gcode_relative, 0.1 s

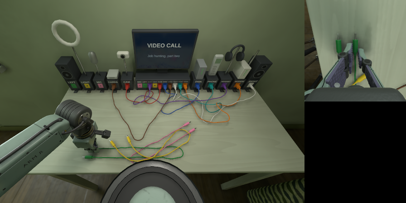R 444 250 20, -1 11 -99, 100 1 -1, 11. Base. Head 0 50. Camera 233 0 572, 65 0 -76, 0 -100 0

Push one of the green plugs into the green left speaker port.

G91 G1 X0.0 Y0.0 Z0.0 A0.0 B0.0 C0.0 S7.6
